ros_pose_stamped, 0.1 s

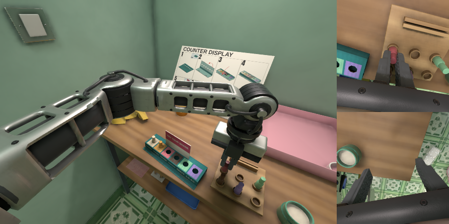R 309 -345 125, 0 1 -100, 10 -100 -1, 76. L 390 -77 51, 0 0 -100, -29 -96 0, 10. Base. Camera 124 24 399, 78 22 -59, 27 -96 0
right_pose: {position: {x: 0.3088, y: -0.3455, z: 0.1253}, orientation: {x: -0.999, y: -0.049, z: 0.001, w: 0.005}}
right_gripper: {position: 0.0757}
left_pose: {position: {x: 0.3897, y: -0.0774, z: 0.0507}, orientation: {x: -0.989, y: 0.147, z: 0.001, w: 0.001}}
left_gripper: {position: 0.0100}
base: {forward: 0.0000, left: 0.0000, turn_left: 0.000}

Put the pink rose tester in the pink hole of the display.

right_pose: {position: {x: 0.3087, y: -0.3456, z: 0.1253}, orientation: {x: -0.999, y: -0.050, z: 0.001, w: 0.005}}
left_pose: {position: {x: 0.3896, y: -0.0774, z: 0.0597}, orientation: {x: -0.989, y: 0.148, z: 0.000, w: 0.000}}
left_gripper: {position: 0.0000}
